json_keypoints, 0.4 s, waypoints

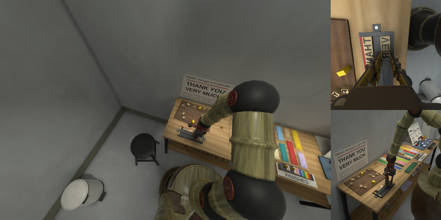R 421 49 50, 0 0 -100, -100 7 0, 25. Base. Camera 45 211 960, 53 14 -84, 26 -96 0
{"arm": {"points": [421.2, 48.8, 169.8, 443.6, 47.5, 49.8, 398.7, 50.5, 49.8]}, "base": [0.0, 0.0, 0.000]}

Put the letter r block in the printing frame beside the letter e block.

{"arm": {"points": [419.8, 45.3, 159.8, 438.1, 44.2, 39.9, 402.0, 46.6, 39.8]}, "base": [0.2, 0.1, 0.000]}
